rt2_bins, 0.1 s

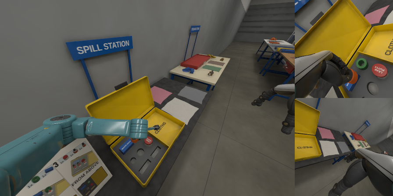R 400 -335 468, 0 0 -100, 100 0 0, 96, tips 15 -12 123, 21 106 124, 4 106 125. L 418 143 196, 0 1 -100, -75 -66 -1, 14, tips 15 -31 124, 22 -60 125, 4 -61 125. Base. Camera 115 15 701, 79 14 -60, 17 -99 0

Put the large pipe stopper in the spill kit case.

0 128 128 128 128 128 128 0 128 128 128 128 128 128 128 128 128 125 121 112 128 127 131 255 128 128 128 128 128 128 128 128 128 128 128 128
